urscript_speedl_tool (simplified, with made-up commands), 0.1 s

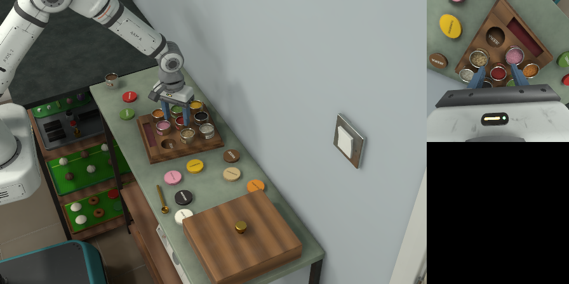R -155 1104 1285, 1 100 0, -89 1 46, 58. Base. Camera 1186, -3 68 73, 100 4 0

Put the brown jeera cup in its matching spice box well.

speedl(in_tool([-0.085, 0.217, 0.000, 0.00, 0.00, 0.00]), a=5)
rq_move(120)
set_base([0.000, 0.000, 0.00])
